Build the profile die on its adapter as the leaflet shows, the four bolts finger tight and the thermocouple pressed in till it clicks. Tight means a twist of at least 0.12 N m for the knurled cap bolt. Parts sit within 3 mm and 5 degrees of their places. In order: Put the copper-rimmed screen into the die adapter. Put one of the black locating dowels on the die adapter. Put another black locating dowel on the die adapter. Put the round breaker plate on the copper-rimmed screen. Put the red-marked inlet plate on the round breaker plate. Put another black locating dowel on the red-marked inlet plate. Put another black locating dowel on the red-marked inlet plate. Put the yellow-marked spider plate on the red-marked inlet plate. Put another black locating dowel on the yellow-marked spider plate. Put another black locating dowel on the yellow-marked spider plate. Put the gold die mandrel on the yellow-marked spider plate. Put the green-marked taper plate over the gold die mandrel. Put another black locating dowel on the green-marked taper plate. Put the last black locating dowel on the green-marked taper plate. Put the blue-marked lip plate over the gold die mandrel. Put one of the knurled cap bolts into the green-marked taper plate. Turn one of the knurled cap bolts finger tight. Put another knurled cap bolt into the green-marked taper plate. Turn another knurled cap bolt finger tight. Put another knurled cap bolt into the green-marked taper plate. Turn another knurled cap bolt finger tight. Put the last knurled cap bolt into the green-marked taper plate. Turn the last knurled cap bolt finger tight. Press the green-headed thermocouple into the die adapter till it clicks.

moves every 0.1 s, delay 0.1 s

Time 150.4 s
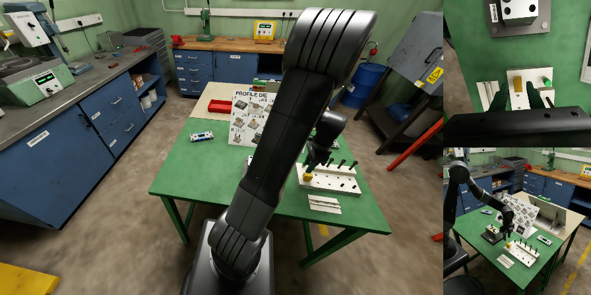C544 R591640364499600500518500598035e539516325

R508528498
R501523499
R499516499
R499508499
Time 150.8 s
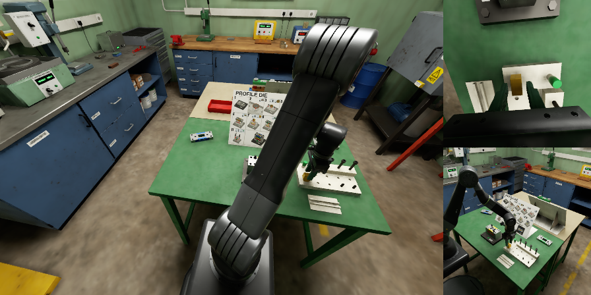C544 R596653363500600500518500598035e547522331

hold
hold
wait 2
R498499499
hold
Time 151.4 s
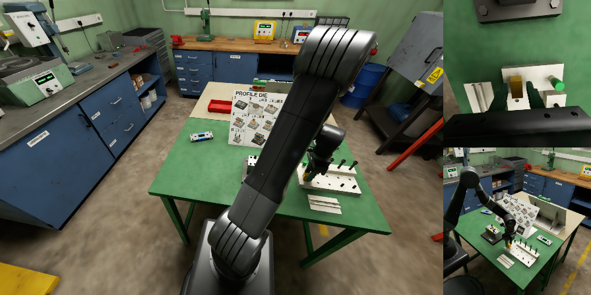C544 R596654363500600500518500598035e548523332

hold
hold
R499499500500500500466
hold
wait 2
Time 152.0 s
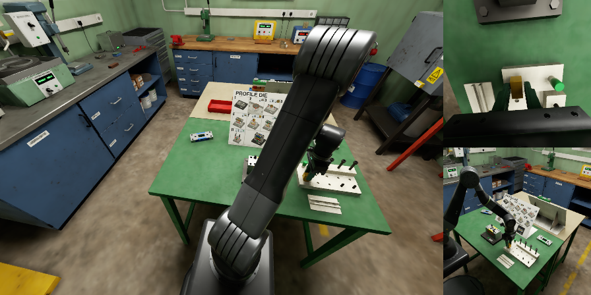C544 R596654364500600500518500598026e547523332

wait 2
R499494499
R499484499
R498467499
R497450499
